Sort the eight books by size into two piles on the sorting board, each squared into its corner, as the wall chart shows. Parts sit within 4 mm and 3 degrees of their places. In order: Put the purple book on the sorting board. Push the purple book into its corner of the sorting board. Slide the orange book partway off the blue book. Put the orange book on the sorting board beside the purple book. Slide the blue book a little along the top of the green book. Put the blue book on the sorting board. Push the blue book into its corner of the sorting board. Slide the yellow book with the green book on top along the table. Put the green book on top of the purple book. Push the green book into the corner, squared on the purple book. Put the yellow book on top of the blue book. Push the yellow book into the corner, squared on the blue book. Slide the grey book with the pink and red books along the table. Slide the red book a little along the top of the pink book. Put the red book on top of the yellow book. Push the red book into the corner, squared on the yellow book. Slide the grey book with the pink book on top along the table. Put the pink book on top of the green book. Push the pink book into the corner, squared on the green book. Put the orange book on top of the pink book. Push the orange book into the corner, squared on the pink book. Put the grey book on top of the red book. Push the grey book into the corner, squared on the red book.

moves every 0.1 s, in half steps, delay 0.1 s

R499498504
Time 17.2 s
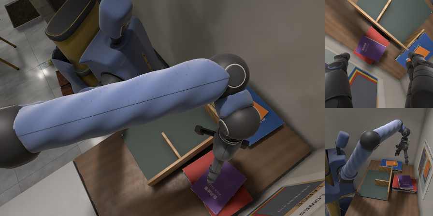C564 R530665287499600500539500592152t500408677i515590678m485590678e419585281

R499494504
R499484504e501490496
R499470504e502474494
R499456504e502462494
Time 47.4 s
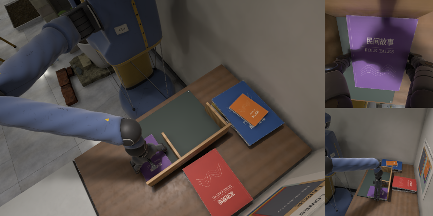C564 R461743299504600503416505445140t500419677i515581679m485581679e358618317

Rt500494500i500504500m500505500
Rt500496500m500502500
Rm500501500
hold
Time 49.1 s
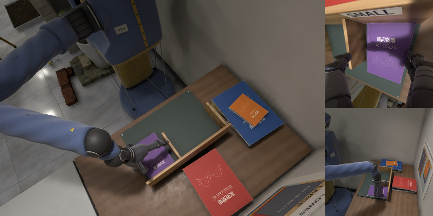C564 R465730301535591523424541450152t500413677i515587678m485587678e334626320

R522496512
R516498510i500497501m500497501
R511498507m500496501
hold
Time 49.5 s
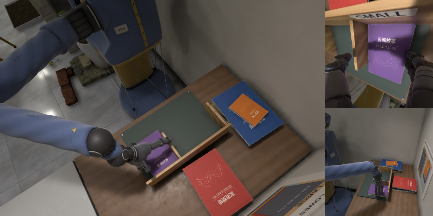C564 R468729303536590524424543451152t500413677i515587677m485588677e335627320

Rm500495501
Ri500496501
R501498502m500495502
R490494497m500495502
R480484491i500496502m500495502
R479450492i500498501m500498501
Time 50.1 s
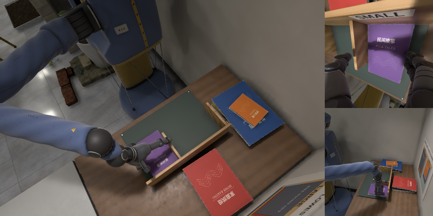C564 R467729302536590524425544451149t500413677i515584678m485584679e335627320

R495416505498498499500t500504500i500496500m500497500e492464514
R541416525497496505500t500512500i500490499m500490499e541446502
R588436544495496511500i500490499e592444489
R616464553493496513500t500505500i500501499m500502499e622452483
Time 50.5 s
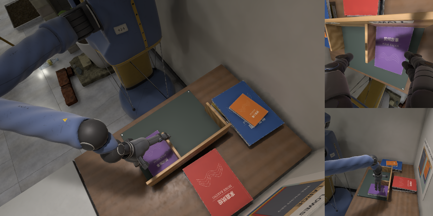C564 R474713306534591523424541449129t500423677i515575678m485574678e341617321

R622480557491496512500t500504501i500497501m500498501e632458485
R621488559491494510500t500497500i500498500m500498500e637462491
R619490558493494511500t500501500m500496500e639468497
R621490559491496510500t500501499i500501499m500501499e643470507
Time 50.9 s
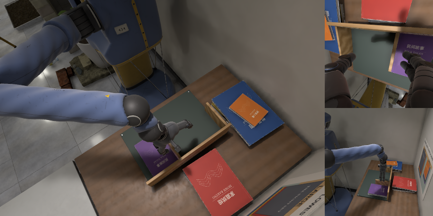C564 R500710317524595519423531444127t500423677i515572678m485573679e371608319

R621492559491496510500t500512501i500493501m500494501e645472513
R621492559491496510500t500502500i500499500m500499500e647474522
R622490557492494508500t500505501i500494501m500494501e647478532
R622490557492494508500t500496499i500503499m500502499
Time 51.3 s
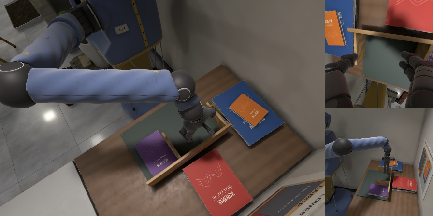C564 R526709328516598514423521439118t500429678i515570679m485571679e404601325

R619490558489496510500
R617492558489496510500
R616492555490496508500
R612494554492496508500e636510565
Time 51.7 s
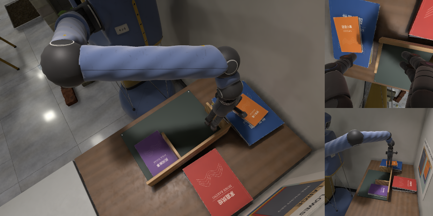C564 R552707340508599508424511436123t500427677i515572678m485572678e436598338

R605494550492496508500
R603500550492496508500
R599506547490496508500
R584514541490496506500
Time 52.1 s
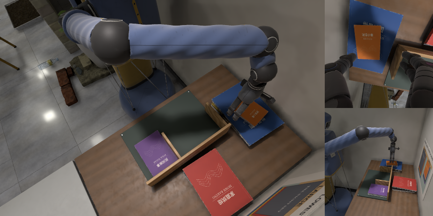C564 R572707348502600503426504433123t500427677i515572678m485572678e457599350

R553522526
R524522512
R505512503498500499500
R499502502
